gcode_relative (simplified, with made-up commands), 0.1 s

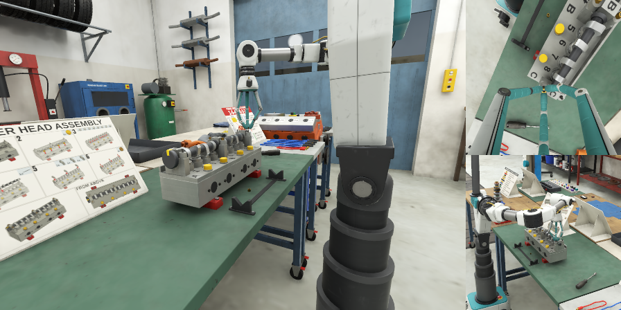R 451 -320 978, 0 0 -100, 100 5 0, 5, tips 0 -8 199, 9 5 199, -7 6 199. Base. Camera -12 522 1083, 53 -82 -23, -84 -54 -4

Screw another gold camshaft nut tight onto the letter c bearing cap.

G91 G1 X0.2 Y-0.9 Z-3.3 A0.0 B0.0 C0.0 S0.0
